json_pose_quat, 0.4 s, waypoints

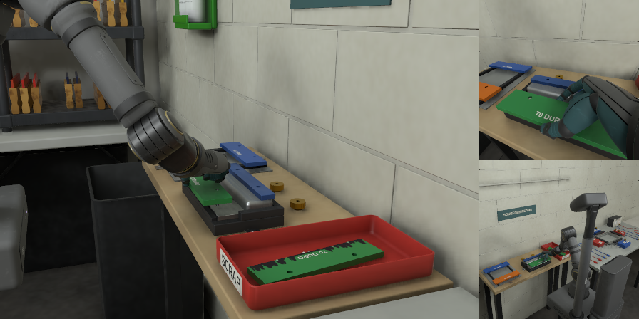R 484 -14 60, 2 72 -70, 100 -2 0, 30, tips 13 9 104, 12 66 105, 5 38 52. Base. Camera 245 -834 342, 34 90 -27, 94 -35 0
{"arm": {"position": [0.484, -0.014, 0.060], "rotation": [0.272, -0.659, -0.644, -0.279], "gripper": 0.030, "thumb": [0.013, 0.009, 0.104], "index": [0.012, 0.066, 0.105], "middle": [0.005, 0.038, 0.052]}, "base": [0.000, 0.000, 0.000]}

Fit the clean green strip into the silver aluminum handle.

{"arm": {"position": [0.484, -0.014, 0.047], "gripper": 0.015, "thumb": [0.014, 0.027, 0.102], "index": [0.014, 0.049, 0.102]}}
